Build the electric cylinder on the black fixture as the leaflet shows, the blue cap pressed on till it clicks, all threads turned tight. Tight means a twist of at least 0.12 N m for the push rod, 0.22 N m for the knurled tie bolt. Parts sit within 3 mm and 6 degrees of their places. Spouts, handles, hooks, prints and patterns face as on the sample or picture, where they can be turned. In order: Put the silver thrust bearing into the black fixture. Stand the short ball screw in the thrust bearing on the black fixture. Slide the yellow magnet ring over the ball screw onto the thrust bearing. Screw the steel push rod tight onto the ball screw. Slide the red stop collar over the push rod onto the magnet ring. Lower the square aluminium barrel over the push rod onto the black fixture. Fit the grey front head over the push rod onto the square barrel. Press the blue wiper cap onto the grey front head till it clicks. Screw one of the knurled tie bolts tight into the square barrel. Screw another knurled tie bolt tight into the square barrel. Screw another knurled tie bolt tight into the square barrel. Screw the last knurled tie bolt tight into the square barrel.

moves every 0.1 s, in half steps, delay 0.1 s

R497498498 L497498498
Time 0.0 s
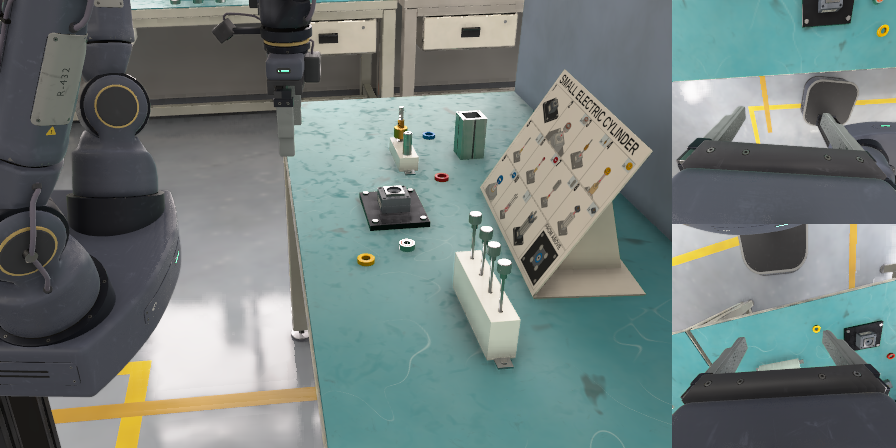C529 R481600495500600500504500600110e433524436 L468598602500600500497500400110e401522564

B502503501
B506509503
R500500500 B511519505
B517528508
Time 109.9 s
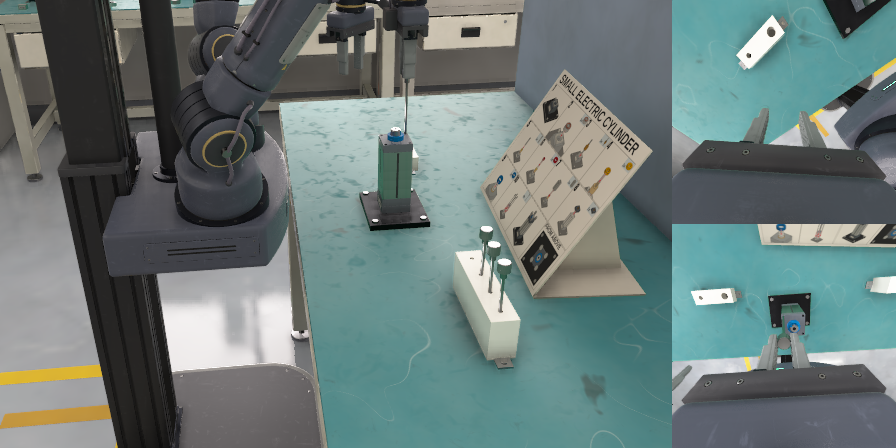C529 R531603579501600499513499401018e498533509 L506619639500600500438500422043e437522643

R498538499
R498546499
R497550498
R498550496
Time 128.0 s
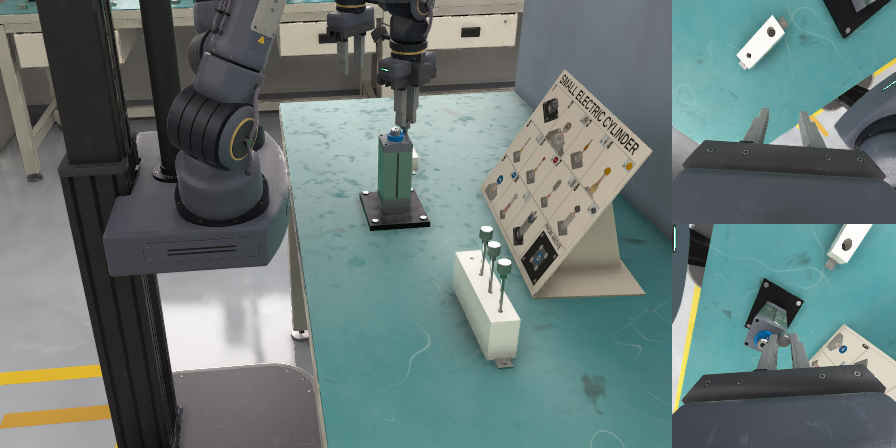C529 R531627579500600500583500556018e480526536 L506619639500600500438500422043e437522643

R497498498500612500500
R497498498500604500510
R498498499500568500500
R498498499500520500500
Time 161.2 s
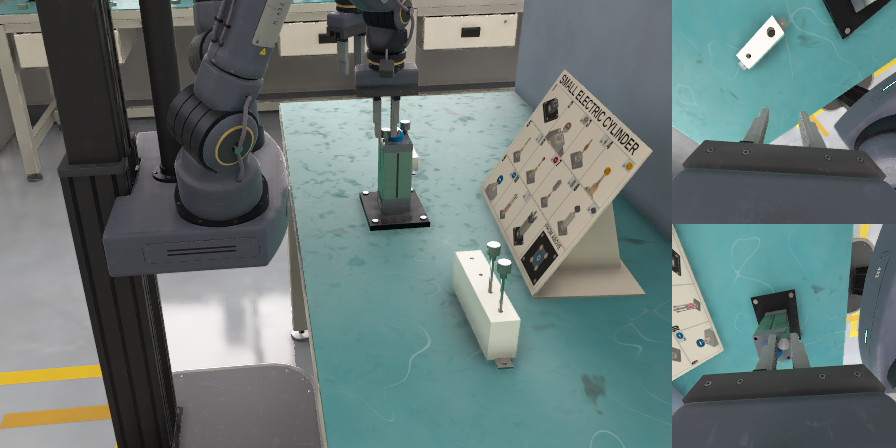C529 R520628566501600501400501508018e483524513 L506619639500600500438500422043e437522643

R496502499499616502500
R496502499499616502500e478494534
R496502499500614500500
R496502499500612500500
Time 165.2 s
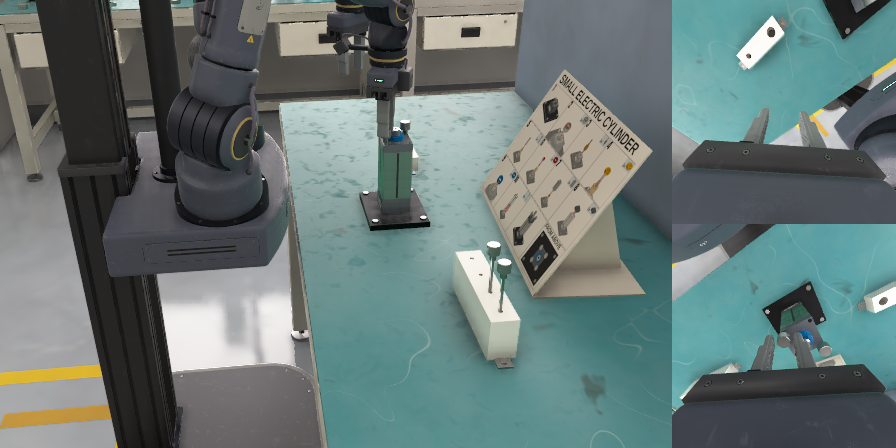C529 R520627566500600500520500598028e474521524 L506619639500600500438500422043e437522643

R498500499500392500500
R498500499501390498500
R497500498500392500500
R497498498500392500500
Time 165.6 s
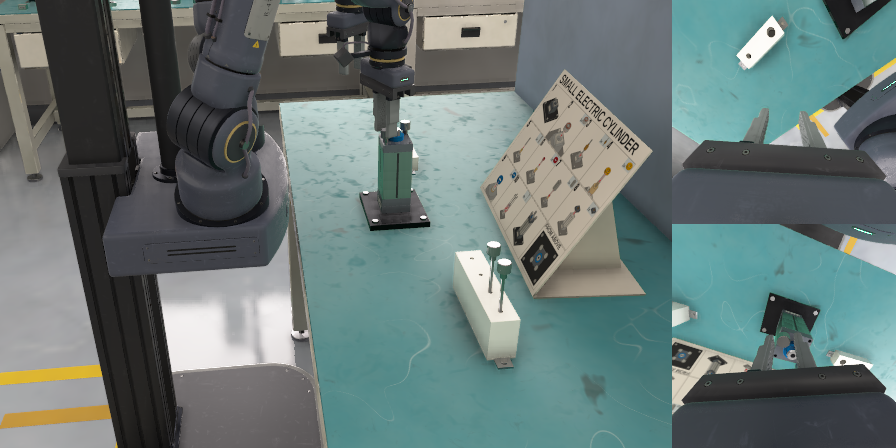C529 R520627566500600500442500582028e478522519 L506619639500600500438500422043e437522643

R498498499500392500500
R498498499500392500500
R498500499500392500500
R498500499500388500500e515506486
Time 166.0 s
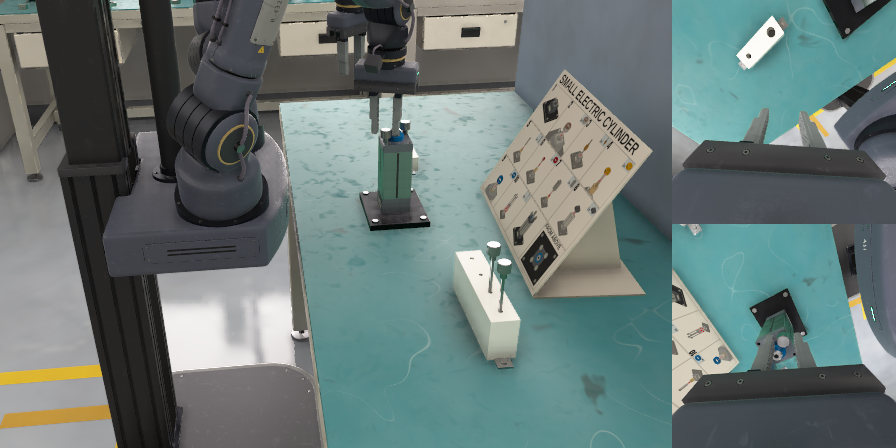C529 R520627566500600500401500514028e482524514 L506619639500600500438500422043e437522643

R498500499500390500500
R498498499502390501500
R498498499502392501500
R498498499501392498500
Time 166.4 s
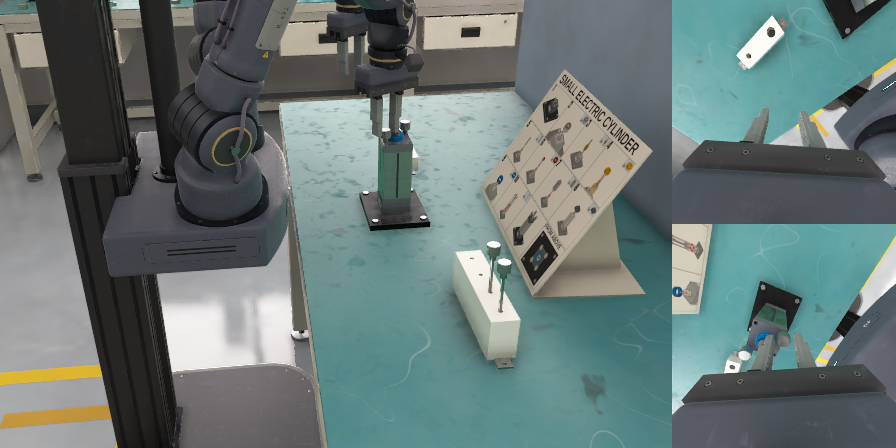C529 R520627566499600500422500437028e486525511 L506619639500600500438500422043e437522643

R498500499501392498500
R497500498500390500500
R498500499500392500500
R498498499500392500500
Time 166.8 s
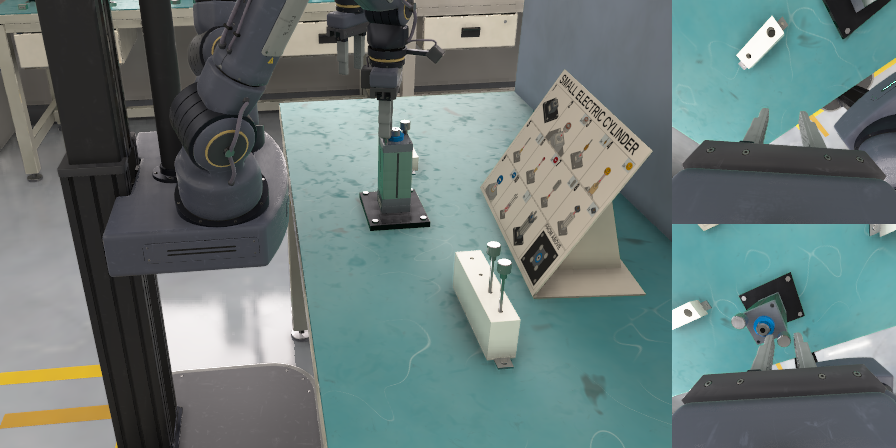C529 R520627566500600500492500400028e490528506 L506619639500600500438500422043e437522643

R498498499501392498500
R498500499501394498482
R497500498500428500500
R498500499500468500500
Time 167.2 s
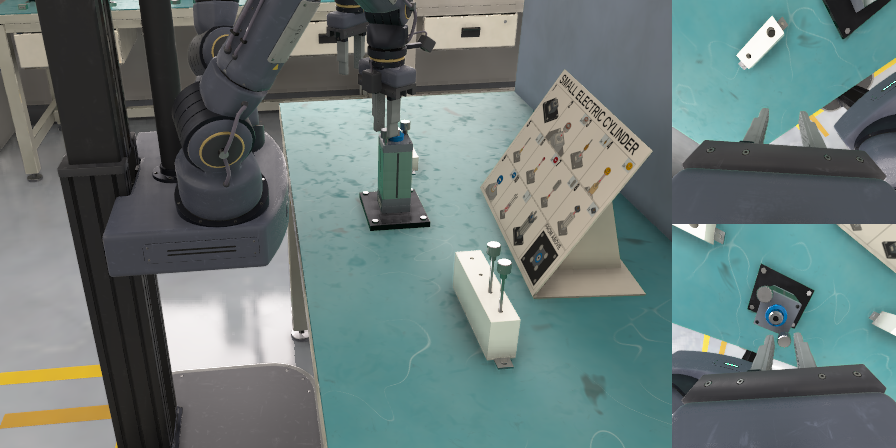C529 R520627566500600500564500423028e494530503 L506619639500600500438500422043e437522643

R498498499500492500500
hold
hold
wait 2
R497498500500546500500e486490512
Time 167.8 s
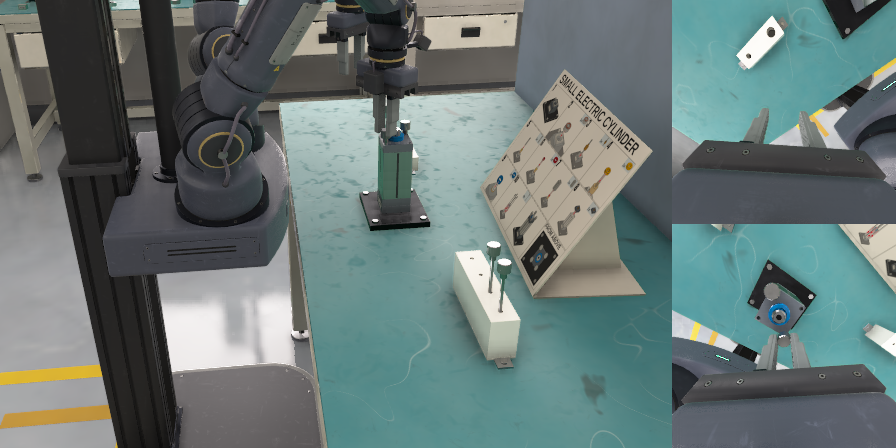C529 R520627566500600500569500428018e495531502 L506619639500600500438500422043e437522643

R497498500500592500500
R497498500500612500500
R498498499500612500500
R498498499500612500500
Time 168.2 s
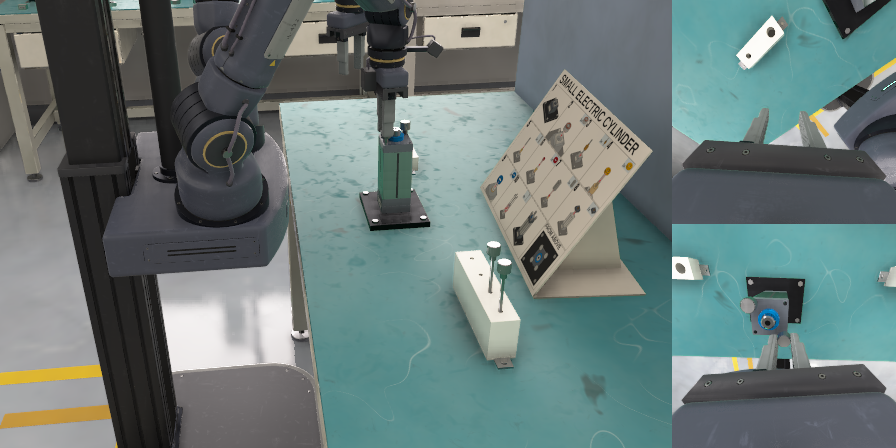C529 R520627566500600500513500401018e491529505 L506619639500600500438500422043e437522643

R498498499500614500500
R498498499500612500500
R498498499500610500500
R498498499500612500500
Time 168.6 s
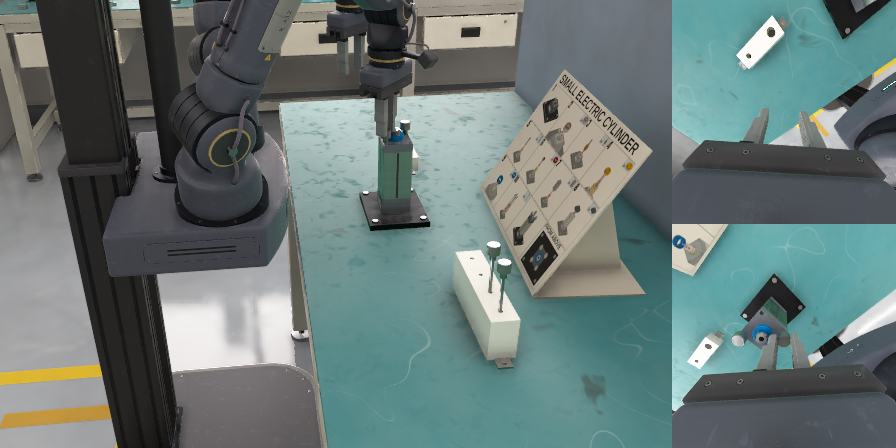C529 R520627566500600500435500424018e487526509 L506619639500600500438500422043e437522643

R498498499500610500500
R498498499500612500500
R497498498500612500500
R497498498500612500500
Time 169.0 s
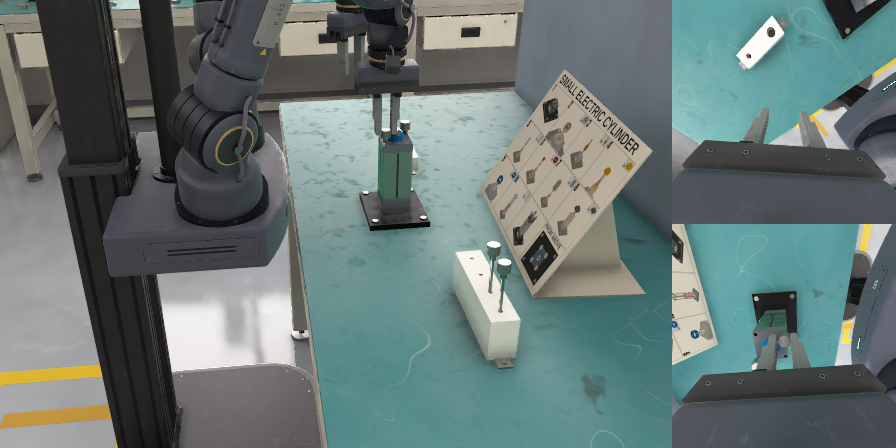C529 R520627567500600500400500497018e484524512 L506619639500600500438500422043e437522643

R497498498500612500500
R497498498500612500500e480492525
R497498498502610501500
R497498498502612501500
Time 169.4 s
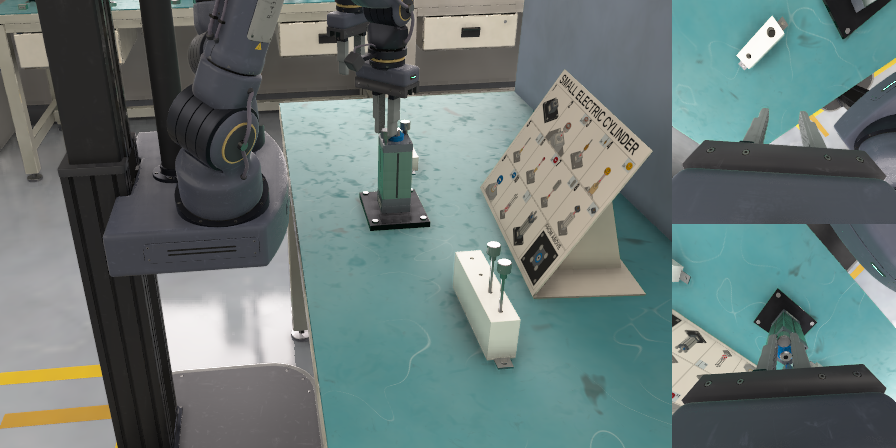C529 R520627566500600500430500572018e480523517 L506619639500600500438500422043e437522643

R496498499500612500500
R496498499500614500500
R496498499502612501500
R496498499502610501500
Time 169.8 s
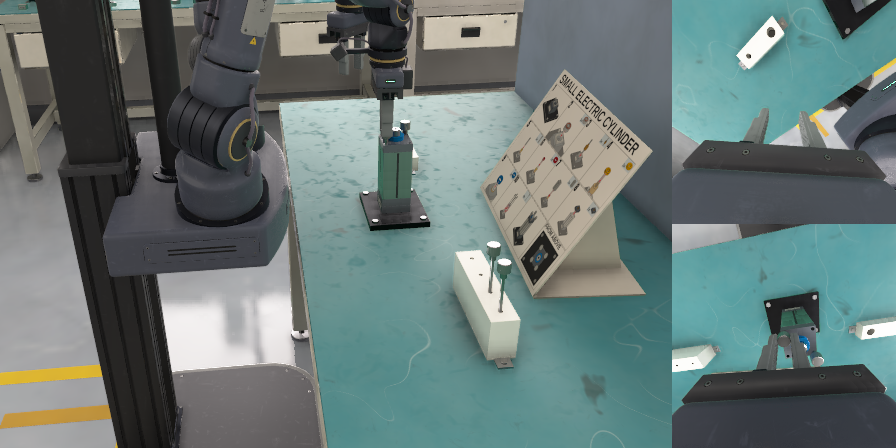C529 R520627566500600500506500600018e475522522 L506619639500600500438500422043e437522643

R496498499502612501500
R496498499502612501500e474500536
R496498499500612500500
R496498499500612500500
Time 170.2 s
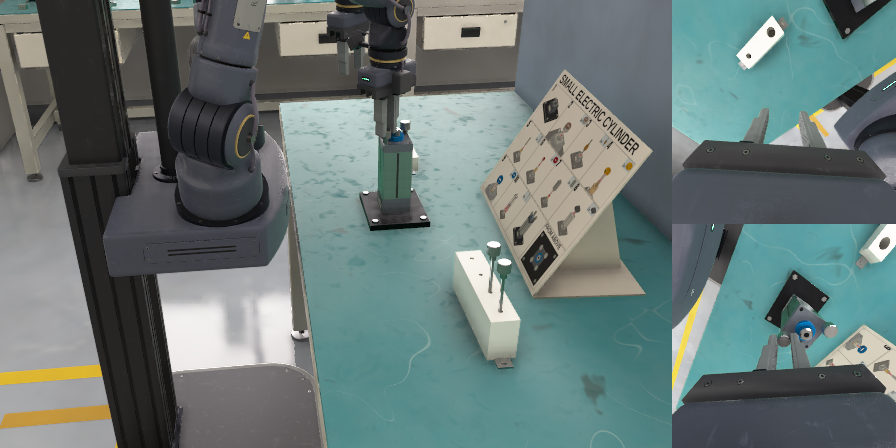C529 R520627566500600500578500563018e471521528 L506619639500600500438500422043e437522643

R497498500502612501500
R497498500500612500500
R497498500500604500510
R497498500500566500509
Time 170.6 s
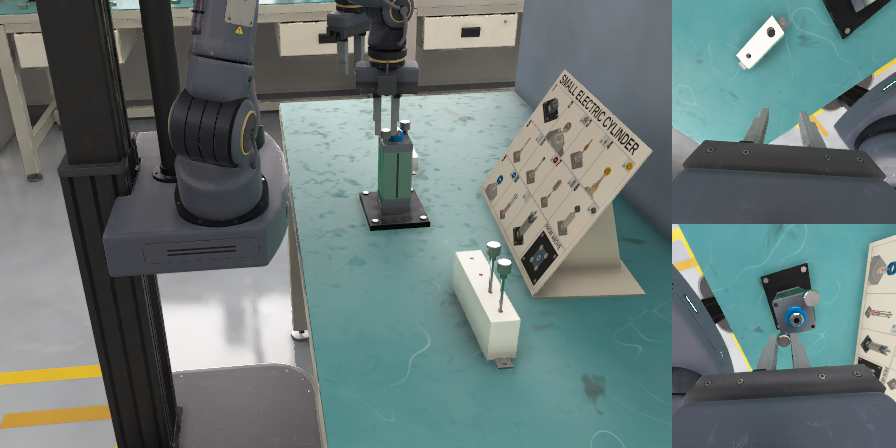C529 R520627566500600500600500494018e465522536 L506619639500600500438500422043e437522643

R497498500500518500500
R498500499500460500500
R500500497500414500500
R498498496500392500500
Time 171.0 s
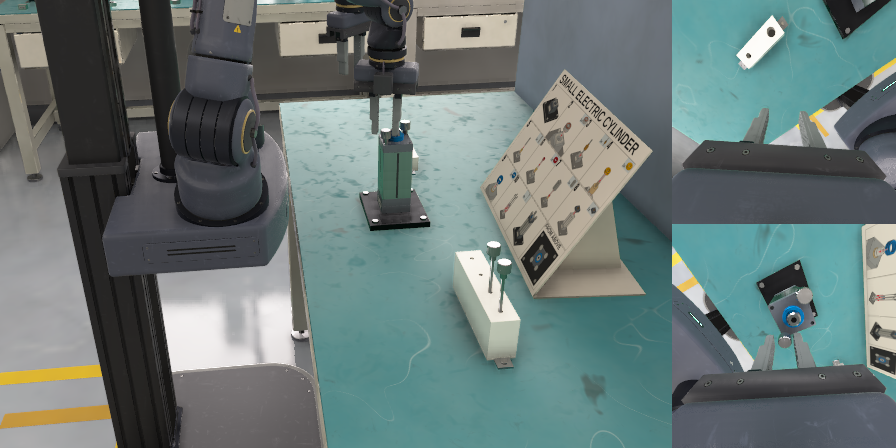C529 R520627567500600500599500487027e464522538 L506619639500600500438500422043e437522643

R497498498500388500500
R497498498500388500500
R498498499502388501500
R500498497502388501500
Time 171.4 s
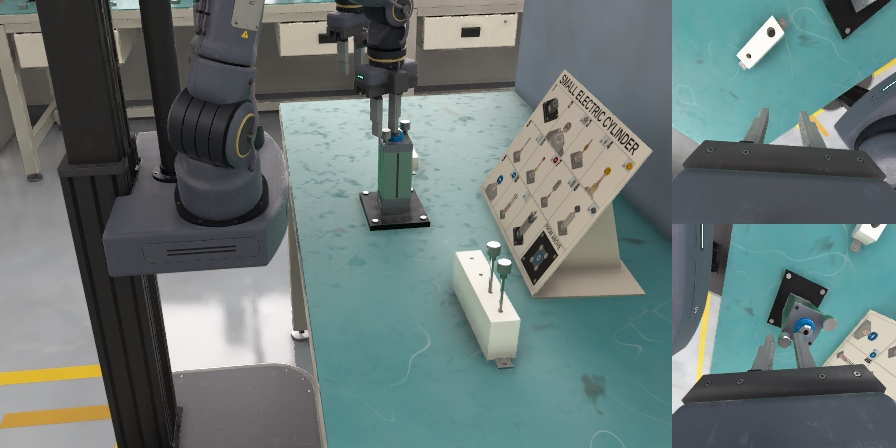C529 R520627567500600500576500565027e469521529 L506619639500600500438500422043e437522643

R500498497501388498500
R497498498501388498500
R497500498500390500500
R498500499500390500500
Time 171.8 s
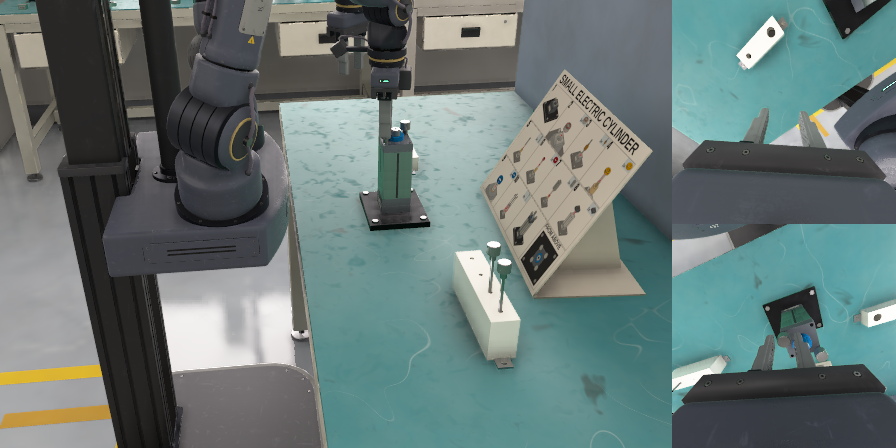C529 R520627566500600500504500600027e474521522 L506619639500600500438500422043e437522643

R500498500500388500500
R498498499500388500500
R498500499500388500500
R497500498500388500500
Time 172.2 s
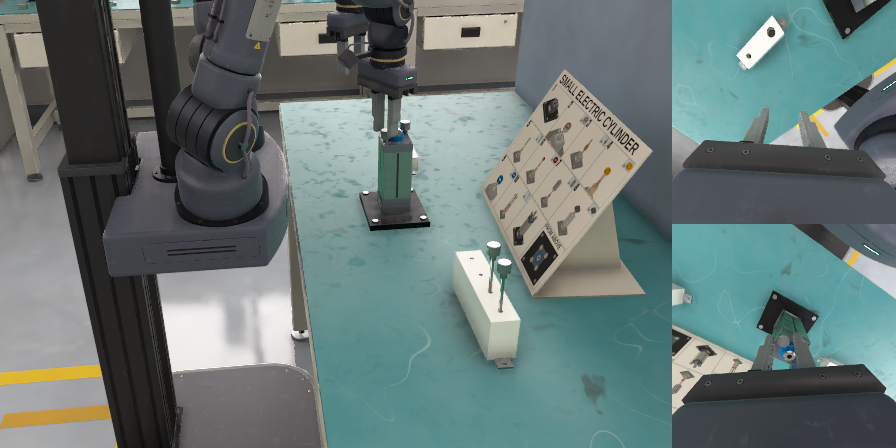C529 R520627566500600500429500570027e479523517 L506619639500600500438500422043e437522643

R498498499500388500500
R498498499500388500500
R498498499501388498500e513506485
R498500499501390498500
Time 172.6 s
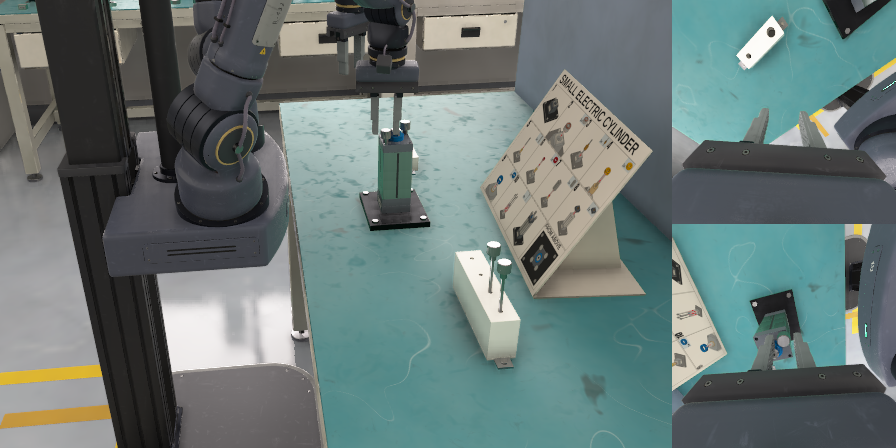C529 R520627566500600500400500504027e483524513 L506619639500600500438500422043e437522643

R497500498500388500500
R498500499500386500500
R498498499500390500500
R498498499500388500500
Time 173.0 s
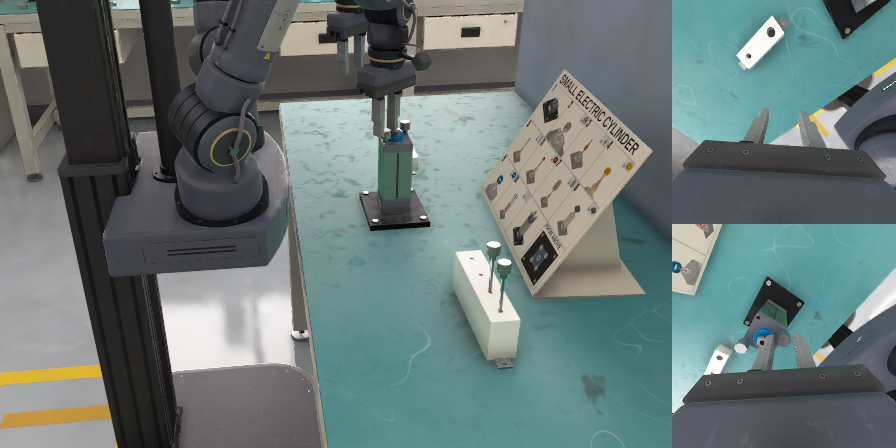C529 R520627566500600500437500422027e487526509 L506619639500600500438500422043e437522643

R498500499500390500500
R498500499500386500500
R497498498500388500500
R498498499503388500500
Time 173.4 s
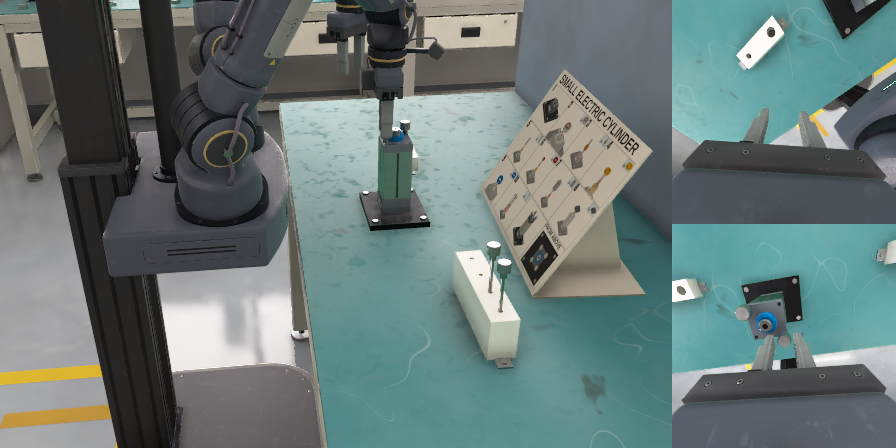C529 R520627566500600500516500401027e491528506 L506619639500600500438500422043e437522643

R498500499502398501483
R498500499500434500500
R498498499500472500500
hold
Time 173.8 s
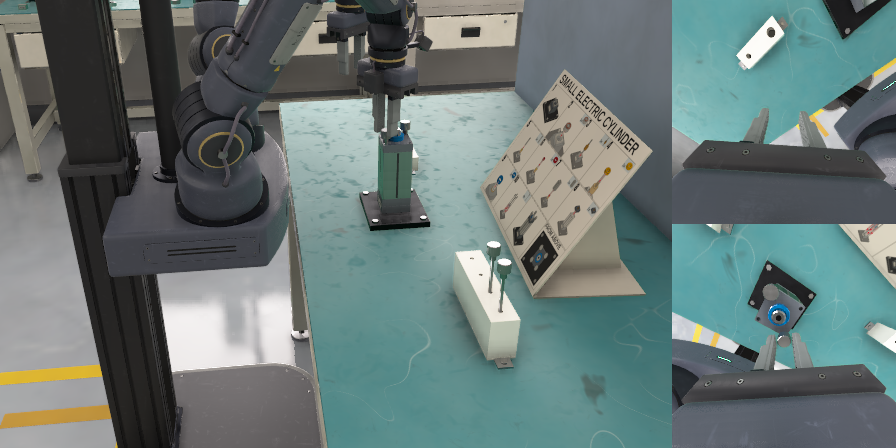C529 R520627566500600500569500428019e495531502 L506619639500600500438500422043e437522643

hold
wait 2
R498498499500546500500
R498498499500592500500e477484518
R497498500500610500500
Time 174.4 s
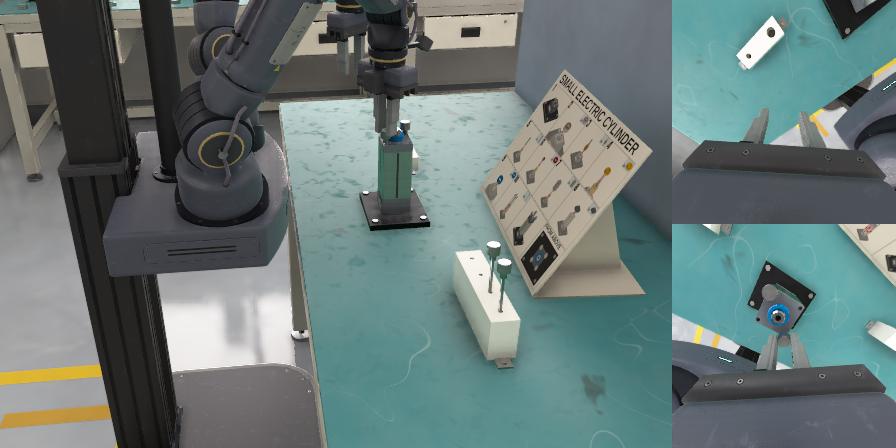C529 R520627566499600500560500420018e494531503 L506619639500600500438500422043e437522643

R497498500500610500500
R497498500500610500500
R497498500500612500500
R498498499500614500500
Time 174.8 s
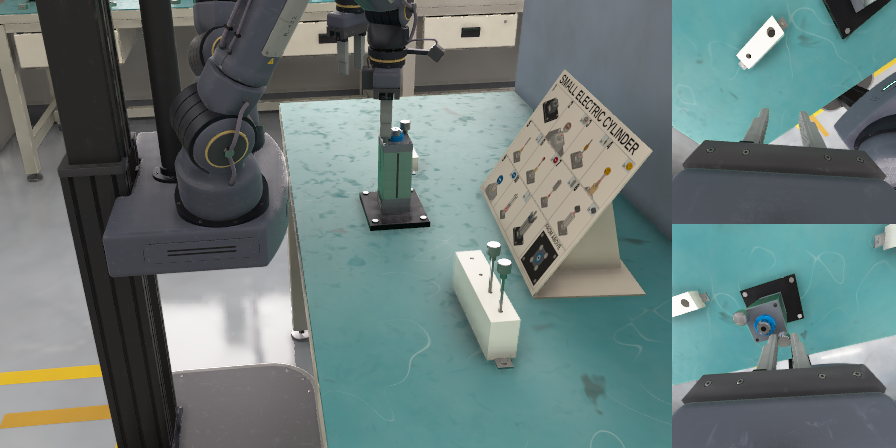C529 R520627566500600500482500402018e489527507 L506619639500600500438500422043e437522643

R498498499500610500500
R497498500500612500500
R497498500500612500500
R497498500500612500500
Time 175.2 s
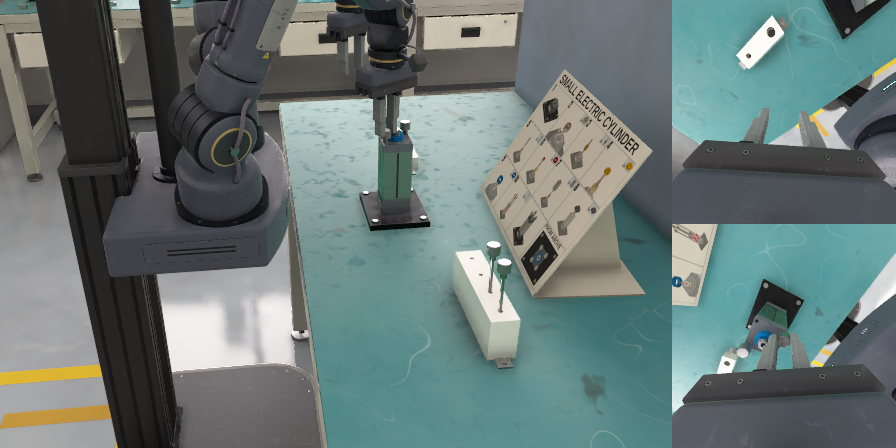C529 R520627566500600500415500447018e485525510 L506619639500600500438500422043e437522643

R497498500499612502500
R497498500500614500500
R497498500500612500500
R498498499502612501500
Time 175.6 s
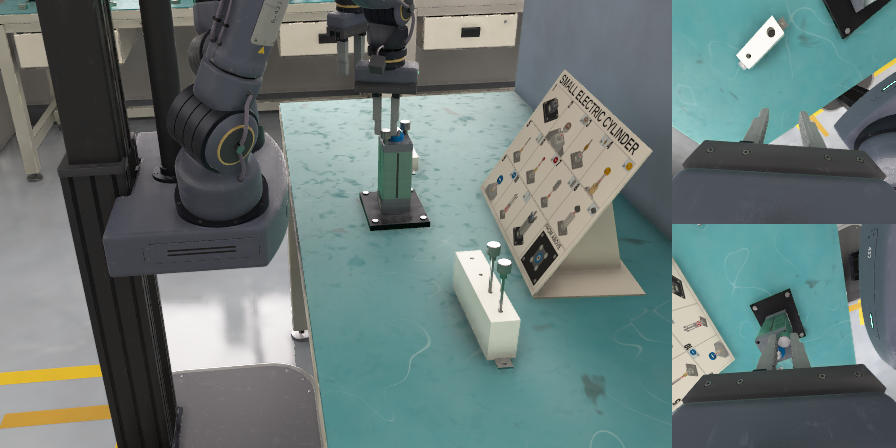C529 R520627566500600500404500527018e482524514 L506619639500600500438500422043e437522643

R498498499502614501500
R497498500500614500500e478494528
R497498500500612500500
R497498500502612501500
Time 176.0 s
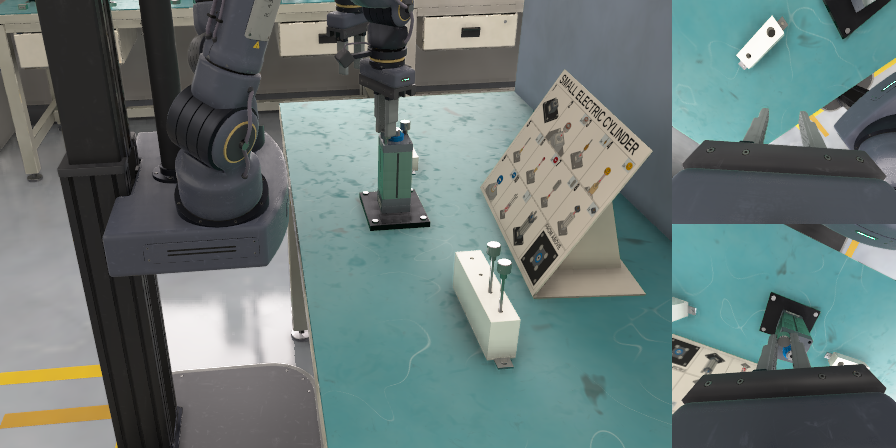C529 R520627566500600500456500590018e478522519 L506619639500600500438500422043e437522643

R497498500502614501500
R498498499500614500500
R498498499502610501500
R498498499502610501500
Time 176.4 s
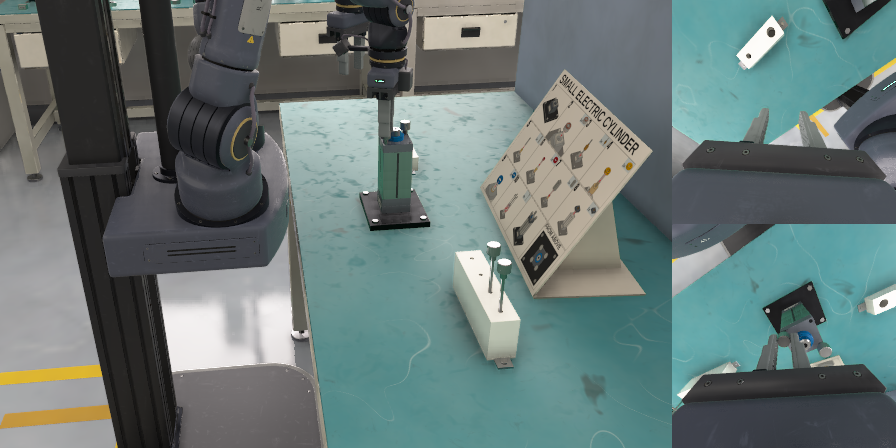C529 R520627566500600500538500593018e473521525 L506619639500600500438500422043e437523643

R498498499500610500500
R498498499500610500500
R498498499500610500500e472502539
R498498499500610500500
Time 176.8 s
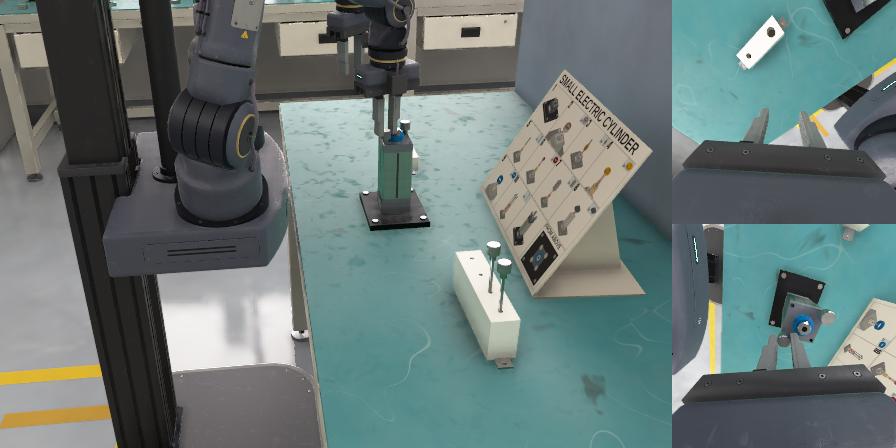C529 R520627566500600500594500535018e469521531 L506619639500600500438500422043e437523643

R498498499500606500510
R498498499500568500509
R498498499500520500500
R498498499500458500500
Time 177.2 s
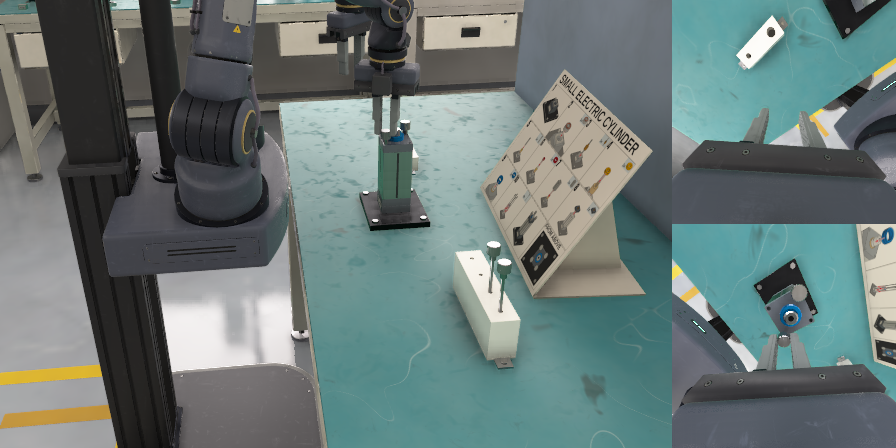C529 R520627566500600500594500467018e463522538 L506619639500600500438500422043e437522643

R497498498500412500500
R497498498500392500500
R497498498500390500500
R498498499500386500500
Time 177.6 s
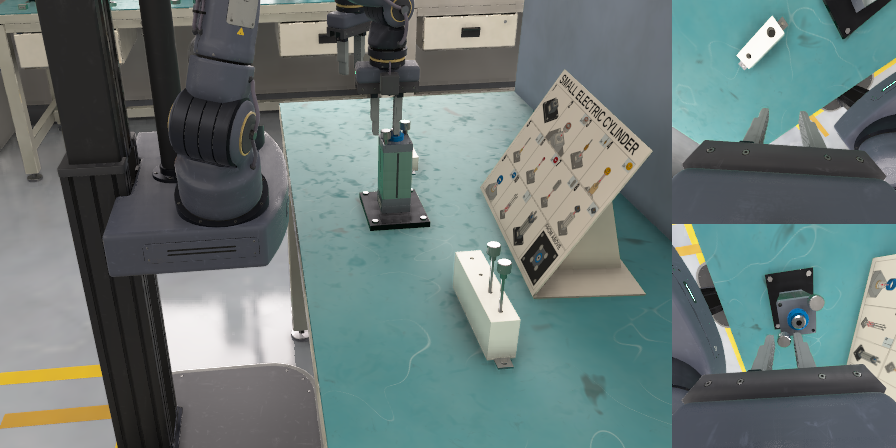C529 R520627566500600500600500507027e467521533 L506619639500600500438500422043e437522643

R498498499500388500500
R497498498500388500500
R498498496500390500500
R498500496500390500500
